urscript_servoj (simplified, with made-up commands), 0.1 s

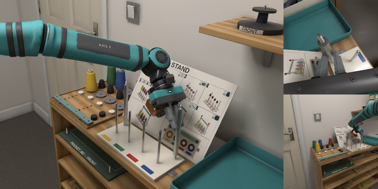R joints 39 9 98 -47 72 -84, 510 -558 149, -35 -61 -71, -86 50 0, 15. Camera -222 -841 648, 77 44 -46, 52 -86 4
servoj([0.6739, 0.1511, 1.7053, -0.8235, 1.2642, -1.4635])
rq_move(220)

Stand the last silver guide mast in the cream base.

servoj([0.6728, 0.1532, 1.7124, -0.8263, 1.2587, -1.4556])
rq_move(237)
